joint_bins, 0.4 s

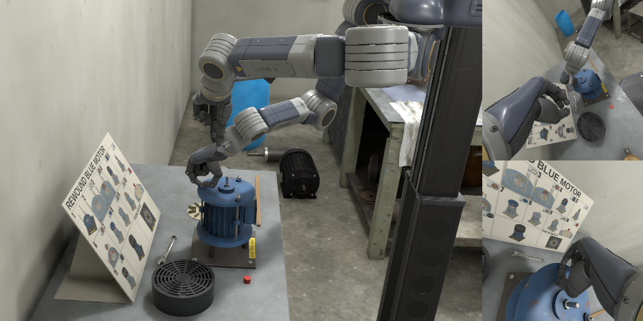R joints -14 23 -37 74 -25 -83 77, 493 -6 193, 4 -3 -100, 90 -44 5, 1, tips 17 35 107, 19 55 109, 7 45 62, -10 44 56, -22 42 50. L joints 62 100 -101 95 131 -57 -62, 446 195 423, 0 0 -100, -16 99 0, 3, tips 15 -38 125, 23 -55 125, 6 -56 125, -10 -40 66, -21 -39 59. Torso joints 820. Base. Camera 406 1308 898, -1 -90 -43, -100 -2 5

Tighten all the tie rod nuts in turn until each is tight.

128 127 128 130 128 127 127 0 126 124 130 127 131 130 128 128 128 128 128 128 128 128 128 128 128 128 128 128 128 128 8 128 128 128 128 128 128 128 128 128 128 128 128 128 128 128 128 128 128 128
